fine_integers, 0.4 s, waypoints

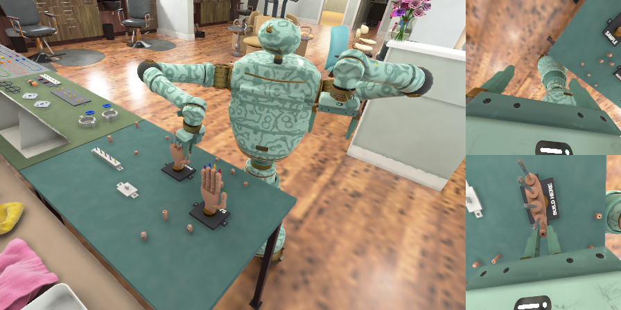R 382 -277 135, -8 -19 -98, -92 38 0, 15. L 391 222 343, 0 1 -100, 0 -100 -1, 110. Base. Camera 1187 72 749, -80 -16 -58, -25 97 7
38155,-27733,13498,16459,-24665,1656,1471,39052,22240,34321,-31352,7,15,11000,0,0,0

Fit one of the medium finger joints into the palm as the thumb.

38139,-27759,12452,16475,-24669,1674,1223,39076,22240,34301,-31351,6,17,11000,-3,-5,0
